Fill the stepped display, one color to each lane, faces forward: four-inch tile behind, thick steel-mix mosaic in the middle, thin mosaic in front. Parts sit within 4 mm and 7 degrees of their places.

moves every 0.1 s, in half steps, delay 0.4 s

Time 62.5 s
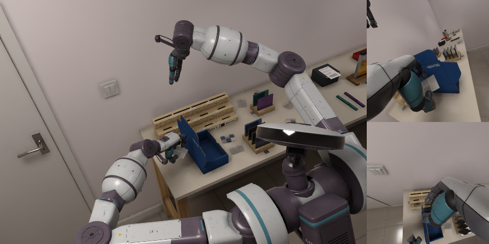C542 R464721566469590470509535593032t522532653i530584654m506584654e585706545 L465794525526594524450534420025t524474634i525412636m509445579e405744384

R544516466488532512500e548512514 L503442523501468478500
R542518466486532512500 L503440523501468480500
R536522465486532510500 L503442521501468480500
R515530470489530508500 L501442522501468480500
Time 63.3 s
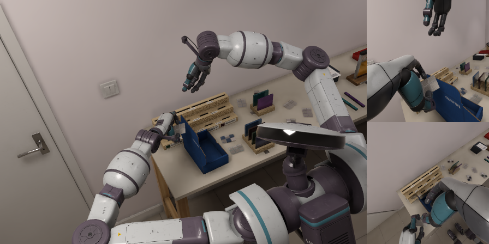C542 R481724550440577479543554572032t522532653i530584654m506584654e609706550 L466768535539583540505541409025t524474634i525412636m509445579e405737382

L505444521499470482500
L504456515500476484500
L504470511502484490500
L501486506501490496500
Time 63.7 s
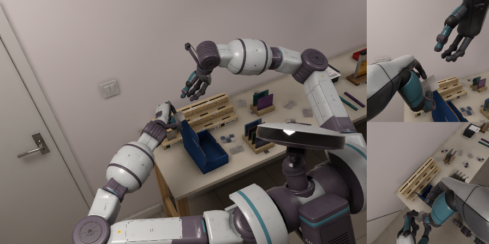C542 R478731547433572484551561561032t522532653i530584654m506584654e608710551 L466755540541577550532539414025t524474634i525412636m509445579e405736386

Lt499495498i501507498
Lt499497498i501505498
Lt499498499m500500501
R500500500 Lm500500502
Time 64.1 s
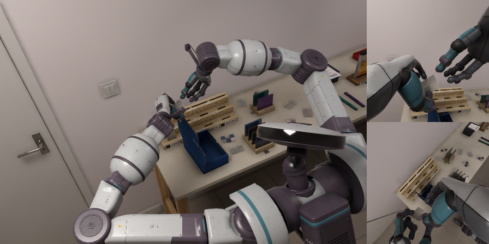C542 R478731546432572485551561561032t522532653i530584654m506584654e607711551 L467745544540572557551534421025t524474634i525412636m509445579e405734391

Lm500500503
hold
L500502500
hold
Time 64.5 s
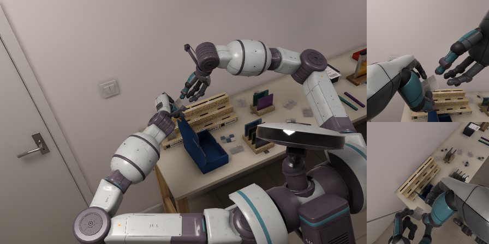C542 R478731546433572485551561561032t522532653i530584654m506584654e607711551 L467745545539572558553534422025t524473634i525412636m509445579e405734392

hold
hold
R494516501496500510500t499503500i500498500m500497500
R488532502491498517500t499505500i500496500m500495500
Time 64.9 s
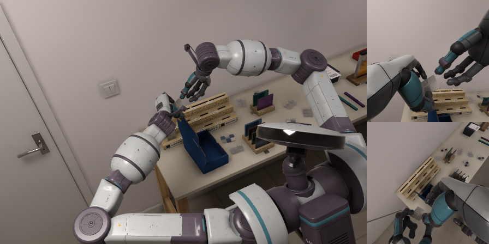C542 R478731546433572485551561561032t522532653i530584654m506584654e607711552 L467745545539572558553534422025t524474634i525412635m509445582e405734392

R483534503491498517500
R480524499494498513500t500504500i500496500m500495500e507526507 L502500502
R479518495t500503500i500496500m500495500
R481516493t500503500i500496500m500495500
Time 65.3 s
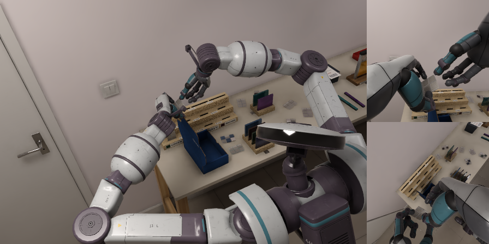C542 R477733546429569483548564560029t521533653i530583654m506583654e608712552 L467745544539572558553534422025t524474634i525412635m509445582e405734392

R489508494t500503500i500496500m500495500
Rt500503500i500496500m500495500
Rt500503500i500496500m500495500
Rt500503500i500496500m500495500
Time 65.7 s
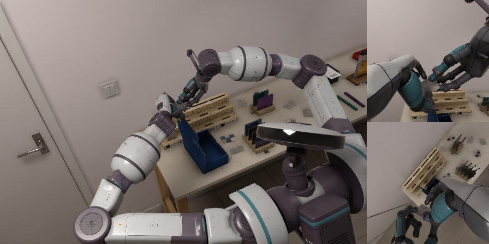C542 R472738546425563480543570558019t521538653i530578654m506576654e609719554 L467745545539572558553534422025t524474634i525412635m509445582e405734392

Rt500504500i500496500m500495500
Ri500496500m500499500
Rt500504500i500495500
R498500500t500499500i500495500m500501499
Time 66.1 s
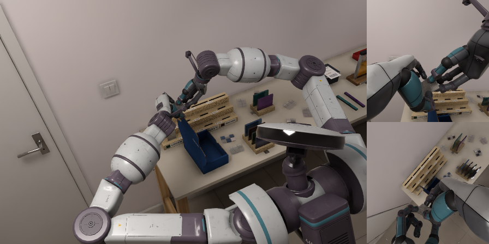C542 R472739546425563480543570558010t521541653i530573654m506571655e608719554 L467745545539572558553534422025t524474634i525412635m509445582e405734392

Rt500501500i500499500m500498499
Rt501506498i500497498m500496498
Rt501514496i499494497m500494498 Lt500498499i500504499
Rt502517494i499491496m500494498
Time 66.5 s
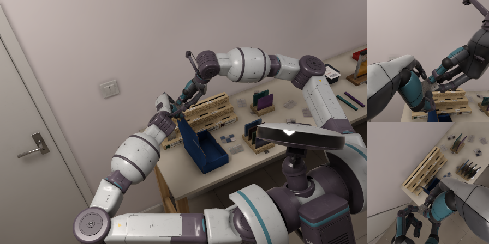C542 R472739545425563480543570558004t521544653i530569655m506570655e608719554 L467745545539572558553534422025t524474634i525412635m509445582e405734392

Lm500500501
Ri500490496 Lt501498499
Rt501514495m501494497
Lt501497499
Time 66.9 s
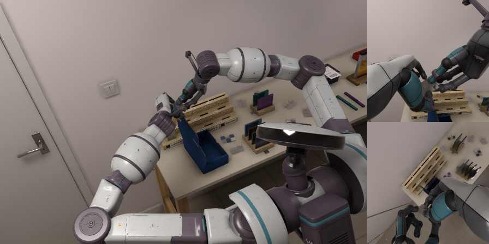C542 R471739546425563480543570558002t521545653i530568654m506568654e608719554 L467745545539572558553534422025t524474634i525412635m509445582e405734392

Lt501498499
Lt500499499i500502499
Lt499500500i500499500
Lt500501500
Li500499500
Lt500502500i500499500
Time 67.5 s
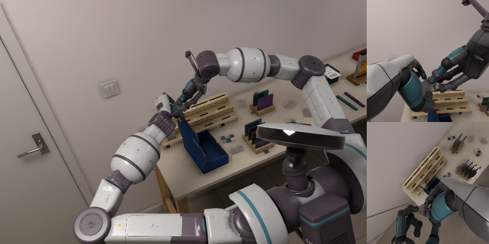C542 R471739546425563480543570558001t522546652i530568654m506568654e608719554 L467745545539572558553534422025t524474634i525412636m509445583e405734392

Lt500502500i500498500
Lt499505504i499495502
Lt500503503i499495503m500501505
Lm500500507
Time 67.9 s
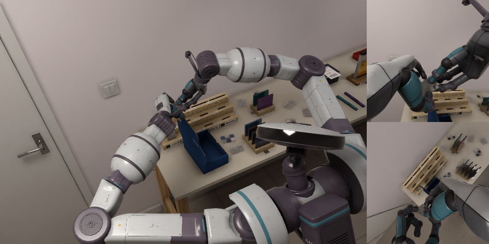C542 R471739546425563480543570558001t522546652i530568654m506568654e608719554 L467745545539572558553534422026t524474634i525411635m509445583e405734392

Lm500500507
Lm500500505
hold
R504498501 L498500498m500500502
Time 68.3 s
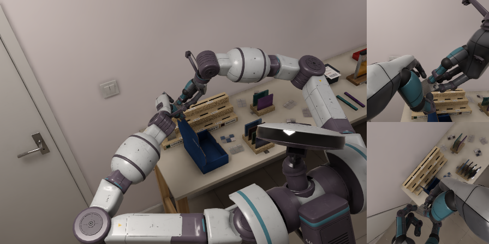C542 R471739545425563480543570558001t522546652i530568654m506568654e608719554 L467745545539572558553534422032t523478637i524406638m509445585e405734392

R510494502 L493498493
R519482505502498498500 L482496487499500496500m500500501e501498478
R533470509505492495500 L469498479497500491500e502498462
R540472516507486491500 L453498475494498485500
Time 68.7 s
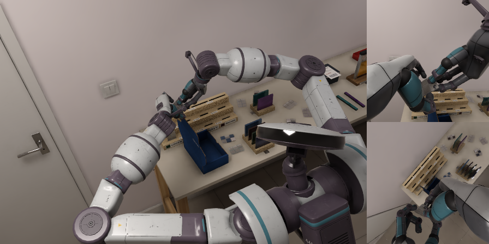C542 R471739546425563480543570558001t522546652i530568654m506568654e608719554 L467745545539572558553534422033t524478637i524405638m509446592e405734392

R536492526512478486500 L441500473490498476500
R527516537515474482500 L433496473486496472500
R517542545515472480500 L429486477486496470500
R511558548515472480500 L431480477486498470500
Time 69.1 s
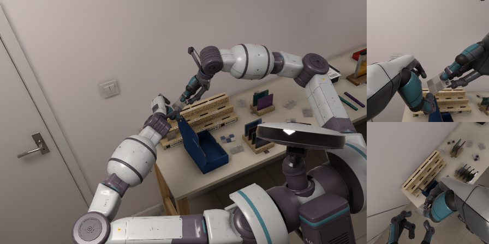C542 R477735547427565479542567561001t522546652i530568654m506568654e611717554 L462745541542571556554530422033t524478637i524405638m509445593e405734387

R510560550515472482500 L433480477486496470500
R513560549517472482500e504510503 L444480481490496474500
R513560547517472482500e502510502 L460486486493498483500
R511558546517472482500e500512502 L477492490496500489500e501498492
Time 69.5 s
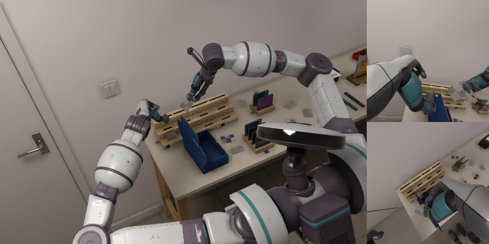C542 R483741555442577473536554576001t522546652i530568654m506568654e615717554 L449742535556565551561510421033t524478637i524405638m509446593e406736378

R511560546517472480500e502512502
R511560546517472482500e502510502
R511562546517474482500
R509558546517474482500
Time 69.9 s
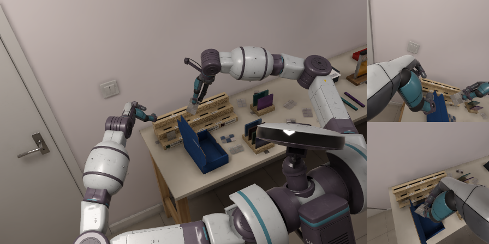C542 R486754566459587472525540588001t522546652i530568654m506568654e615720555 L438738532565559548563494422033t524478637i524405638m509446593e407737374

R509562544517472482500
R509562546517472482500
R511562546517472482500e500512502
R511562544517472482500
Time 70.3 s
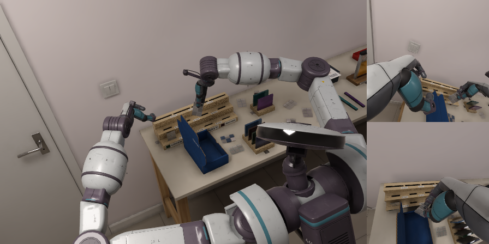C542 R489768576478595477510526596001t522546652i530568654m506568654e615723555 L438738532566558548562493422033t524478637i524405638m509446593e407737374

R513560545517472482500
R512562542517472482500
R510564542517472482500e498514502
R507566535517474484500
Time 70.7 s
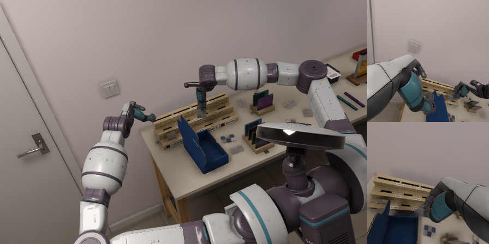C542 R492782587496599486491514599001t522546652i530568654m506568654e614727556 L438738532566558548562493422033t524478637i524405638m509445593e407737374

R502566527514478486500
R498560516512482490500
R496546510507488493500
R495526503505494497500e496504499
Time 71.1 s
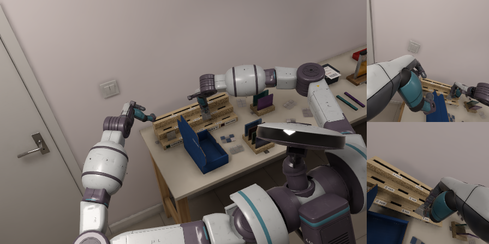C542 R495796597512599499471505596001t522546652i530568654m506568654e613731556 L438738531566558548562493422033t524478637i524405638m509446593e407737374

R498512500
hold
hold
hold
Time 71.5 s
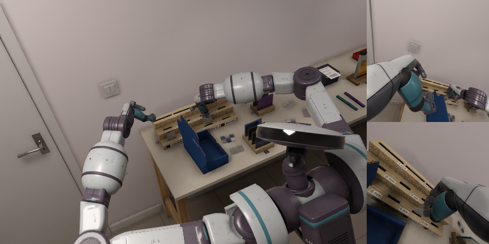C542 R495808600519598507460501592001t522546652i530568654m506568654e611736557 L438738532566558547562493422033t524478637i524405638m509446593e407737374

hold
hold
L498498500
hold
hold
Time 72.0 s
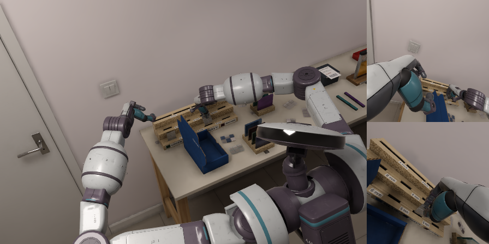C542 R495808600519598508460500592001t522546652i530568654m506568654e610736557 L438738531566558548562493422033t524478637i524405638m509446593e407737374

hold
Lt500500501i500499502m500500501
Rt501514496i499491497m500493497 Lt501506508i500491510m499499514
Lt501518515i502478515m498486539
Lt497529514i503471512m497450556
Lt499527508i506477505m498434547
Lt500517501m499445522
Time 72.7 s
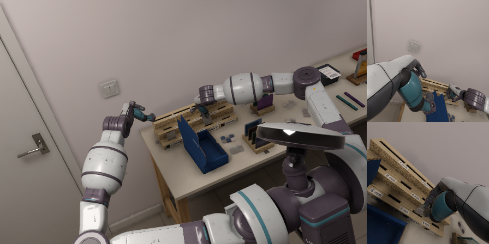C542 R495808600519598508460500592001t522546652i530568654m506568654e611736557 L438738531566558548562493422033t524478637i524405639m509446593e407737374

Lt499506499i503496499m500471503
Lt498503499i501498500m500485499
Lt498502499
hold
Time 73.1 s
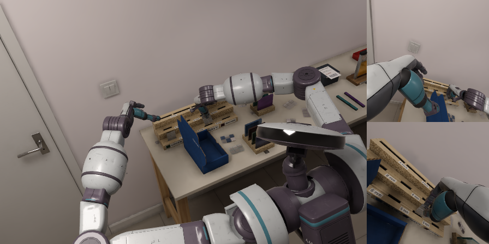C542 R495808600519598508460500592001t522546653i529568654m505567654e611736557 L438738531566558547562493422096t522506653i527375654m506404651e407737374

hold
hold
hold
hold
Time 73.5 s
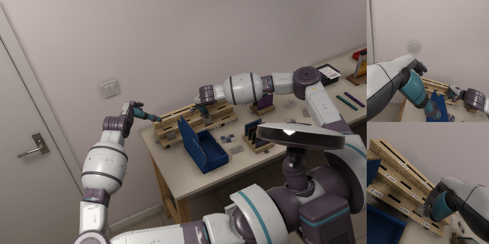C542 R495808600519598508460500592001t522546653i529568654m505567654e611736557 L438738531566558548562493422119t522513652i530370653m505372654e407737374

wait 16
Rt500513496i500490496
hold
R500500500500498500500 Lt500492502i500505501m500502500
R500502502497490504500 Lt500489502i500509501m500506500
R501506504495486505500 Lt500486501i500511501m500509500
R503510505497490504500 Lt500487500i500511500m500510500
R501512504 Lt500489500i500510500m500511500
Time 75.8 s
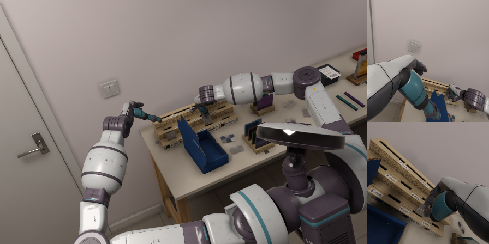C542 R495808600519598508460500592001t521546653i530568654m505567654e611736557 L438738531566558548562493422119t521513652i530370653m505370654e407737374

R497512504 Lt500490500i500510500m500511500
R495510503 Lt500490500i500510500m500511500
R498508502 Lt500489500i500511500m500511500
R496504499 Lt500489500i500511500m500511500
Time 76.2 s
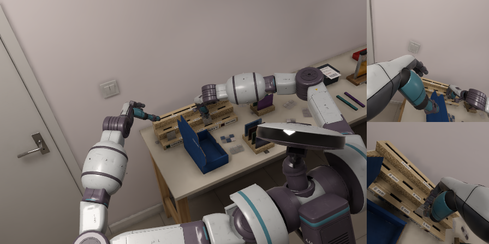C542 R495810601516598507453501588001t521546653i530568654m505567654e614737557 L438738531566558548562493422098t522499653i530382655m505379654e407737374

R496504497500500502500 Lt500490500i500511500m500511500
R502506500497500506500 Lt500492500i500511500m500511500
R508508501496500510500 Lt500492500i500511500m500511500
R510508502494500511500 Lt500492500i500510500m500512500
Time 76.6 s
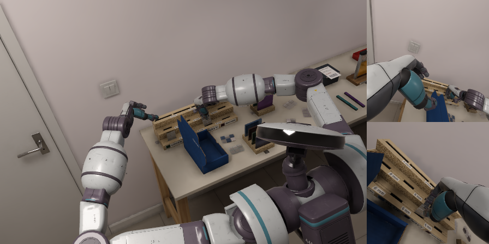C542 R495812601516598507453501588001t521546653i530568654m505567654e613739557 L438738531566558548562493422072t522487653i530395655m506393654e407737374

R510508504494500511500 Lt500493500i500505500m500505500
R509508505494500511500 Lt500498500i500503500m500505500
R510506504494500513500e530508501 Lt500501500m501500500
R512506502494500513500 Lt500498499i500504499m500502499
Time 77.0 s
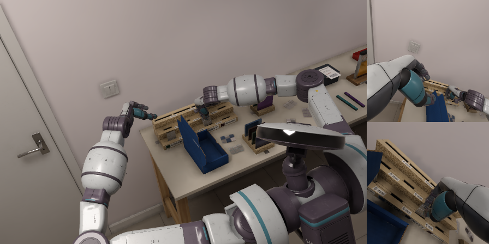C542 R495813601512599506453500588001t521546653i530568654m505567654e615740557 L438738531566558548562493422048t522476653i529409655m506406654e407737374

R510508502494500511500 Lt500498500i500501500m500502500
R508512503496500510500 Lt500496500i500502500m500501500
R504510503497500508500 Lt500494499i500503499m500502500
R500508500 Lt500501500i500499500m500499500
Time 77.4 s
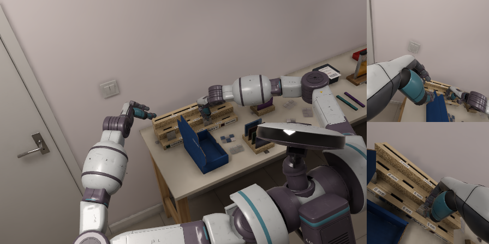C542 R497815602504600502453500588001t521546653i530568654m505567654e621743558 L438738531566558548562493422036t522471653i529415655m506414654e407737374

R500506500 Lt500501500m500501500
R500506500
R500506500
hold
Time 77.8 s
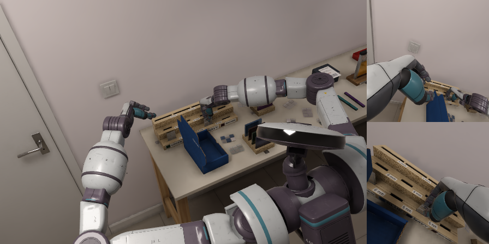C542 R498817602497600499453499588001t521546653i530568654m505567654e626746558 L438738531566558548562493422030t522467653i529418654m506415654e407737374

hold
R498504500
hold
Rt500507498i500495499m501497499
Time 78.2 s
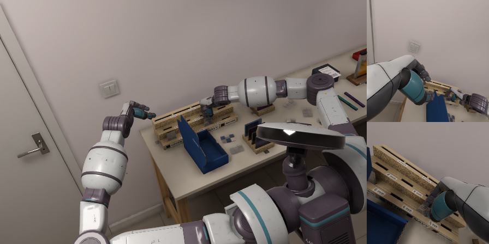C542 R498817603496600499453499588001t521546653i530568654m505567654e627746558 L438738531566558548562493422032t522468653i529416654m506416654e407737374

R500500500t501500500i500500501m500499500
Rt500499500i500501500m500501500
R500500498
R500496498t500499500i500501499m500501500
R502490498i500501500m500502500
R502476498t500495500i500505500m500506500 L500500500
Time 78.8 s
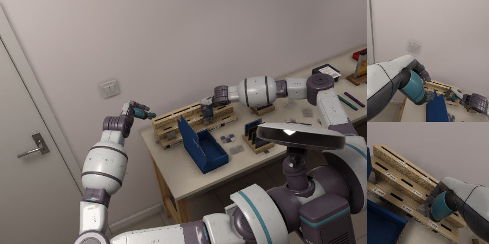C542 R498817603496600499453499588002t522545653i530568655m506567654e627746558 L438738531566558548562493422032t522468653i529416654m506416654e407737374

R502462498i500506500m500507500
R503444496t500497500e506466499
R503426494e504456499
R501424494e500458498
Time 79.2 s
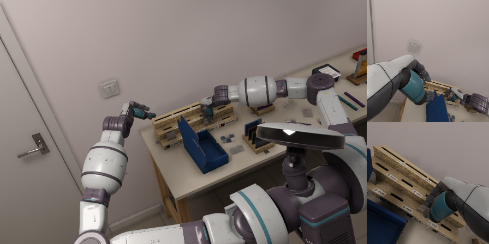C542 R498816602496600498453500588006t521543653i530570655m505569654e627746558 L438738531566558548562493422032t522468653i529416654m506416654e407737374

R501442496
R500466498
R500488500
hold
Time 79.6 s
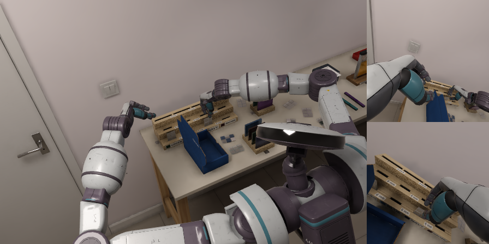C542 R499805602496600499453499588016t521539653i530576654m505576654e628740557 L438738532566558547562493422032t522468653i529416654m506416654e407737374

hold
hold
Rt500499500i500503501
Rt500488502i499516503m501492493
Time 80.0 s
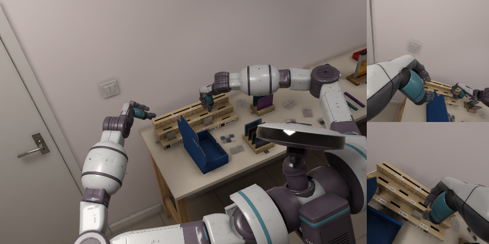C542 R499796601496600499453499588016t521539653i530576655m505576654e629736557 L438738531566558548562493422032t522468653i529416654m506416654e407737374

Rt500470503i496535503m502478471
Rt500457500i494544499m502481453
Rt501463498i493535496m502489455
Rt500473496i495521495m501499468
Rt500486497
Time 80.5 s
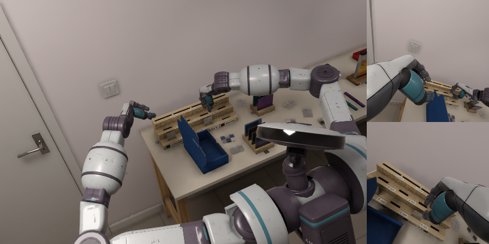C542 R499796601496600499453499588020t521537654i530580656m506574653e629736557 L438738531566558548562493422032t522468653i529416654m506416654e407737374

Rm500499493
Rm500500497
R502500502500498500500t500505501i500492502
R510496512500494500500t500509501i500489502
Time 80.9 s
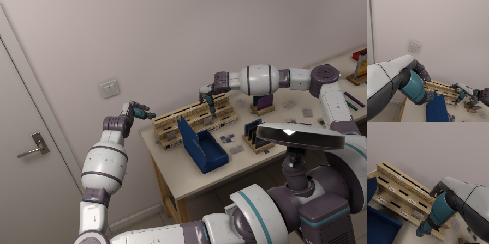C542 R499796601496600498453500588077t522493654i522626654m508555601e629736557 L438738531566558548562493422032t522468653i529416654m506416654e407737374

R524492526500486498500t500512501i500487501
R542490543500476498500t500511500i500489500
R554488557500468500500t500511500i500489500e554504494
R563486566500466500500t500511500i500489500e552506494
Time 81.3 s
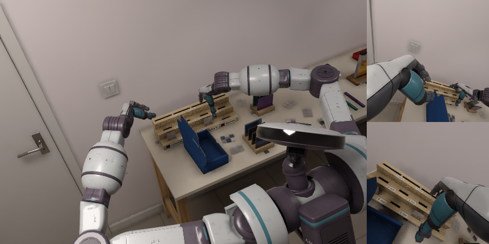C542 R499796601496600498453499588083t522487652i522628653m508554593e629736557 L438738531566558548562493422032t522468653i529416654m506416654e407737374

R566486571500466500500t500510499i500489494e543512495
R568494573500468500500t500510495i501489489e539518494
R569498575500472500500t501511487i500495491e531520495
R571500578500472500500t502510485i501497492e516522498
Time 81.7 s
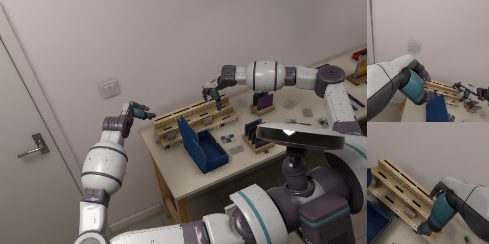C542 R507794610498600499439500579061t522502653i522612655m508555593e636737556 L438738531566558548562493422032t522468653i529416654m506416654e407737374

R571500578500472500500t502506493i501498497e508520499
R569506575500472500500t500502500i502495492
R566516571502474498500t500501497i501498496
R555538563502478498500t500500497
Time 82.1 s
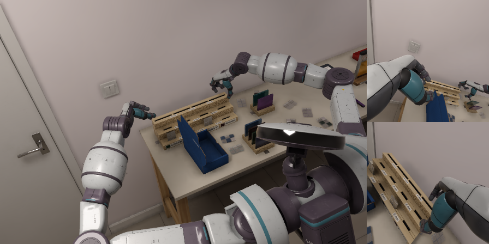C542 R522792626498600499422500562040t522516648i522597645m508555593e644740555 L438738531566558548562493422032t522468653i529416654m506416654e407737374

R547564552500482500500
R541582547500486500500t500499498e475540502
R540586545502488498500t500500499
R536586540502486498500
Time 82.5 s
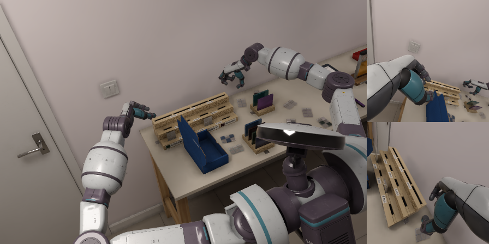C542 R537794642499600499411499545032t523522641i524593638m508555593e644745555 L438738531566558548562493422032t522468653i529416654m506416654e407737374

R533586533500486498500
R521580521502482498500
R511572506502480498500
R507556497502484498500
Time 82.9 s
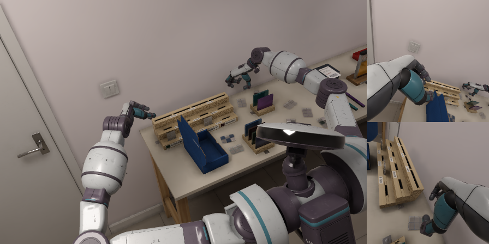C542 R547810653499600499406499534032t524522637i524594638m508555593e638754556 L438738532566558548562493422032t522468653i529416654m506416654e407737374

R503536494500488498500
R500516498
hold
hold
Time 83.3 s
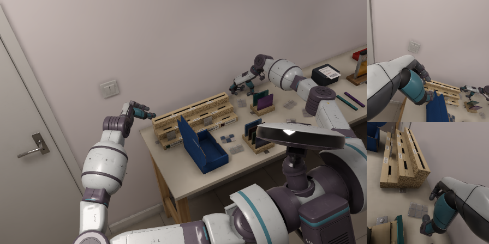C542 R552828658499600500402499521032t524522637i524594638m508555593e628764556 L438738532566558548562493422032t522468653i529416654m506416654e407737374

hold
R500500498
R499504494
R499506492
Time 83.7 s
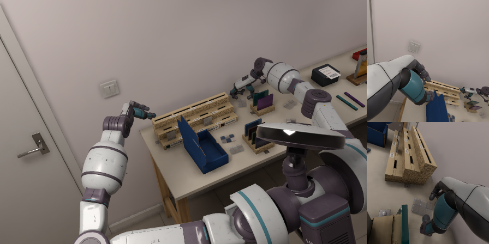C542 R553833657500600500401500516032t524522637i524594638m508555593e625766556 L438738531566558548562493422032t522468653i529416654m506416654e407737374

R497508493e512498498
R497508493500502500500
R497506493
R499506492
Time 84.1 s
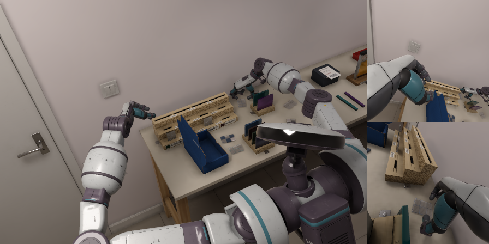C542 R553833657500600500401500516032t524522637i524594638m508555593e626766556 L438738531566558548562493422032t522468653i529416654m506416654e407737374

R499508492
R499508494
R497508495
R499508496
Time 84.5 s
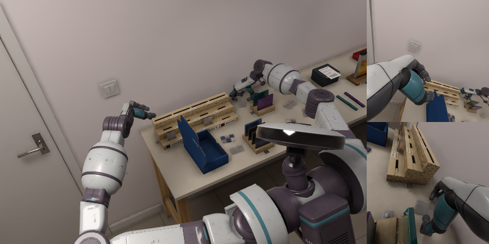C542 R552834655501600500401501517032t524522637i524594638m508555593e629766556 L438738531566558548562493422032t522468653i529416654m506416654e407737374

R498510498
R500510500
R500510500
R500508500
